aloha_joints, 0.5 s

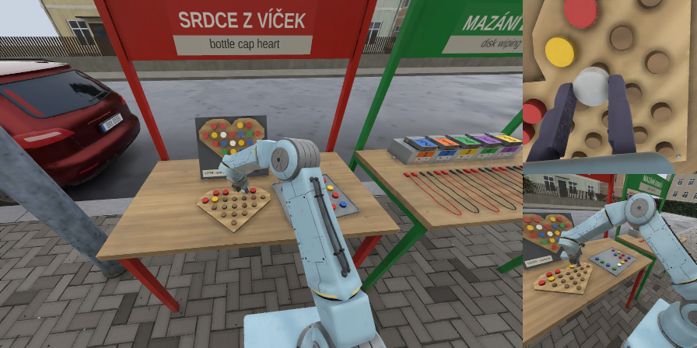R joints -8 47 27 85 -67 66 -96, 639 189 78, 23 -26 -94, -71 -70 1, 30. Torso joints 508. Base. Camera 26 176 658, 78 -8 -62, -10 -100 0
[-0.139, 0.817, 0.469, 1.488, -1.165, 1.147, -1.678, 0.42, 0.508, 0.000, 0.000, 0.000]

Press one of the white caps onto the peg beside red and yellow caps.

[-0.323, 0.924, 0.443, 1.281, -1.169, 1.282, -1.683, 0.02, 0.508, 0.000, 0.000, 0.000]
